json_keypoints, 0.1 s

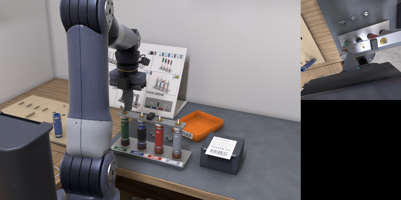R 415 77 169, 0 0 -100, 0 -100 0, 0. Camera -504 -400 652, 84 36 -41, 40 -92 1
{"arm": {"points": [414.9, 76.8, 288.7, 415.2, 87.0, 168.7, 415.3, 67.0, 168.7]}}

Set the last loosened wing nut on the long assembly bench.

{"arm": {"points": [431.4, 76.0, 292.2, 431.6, 95.3, 172.3, 431.8, 57.3, 172.2]}}
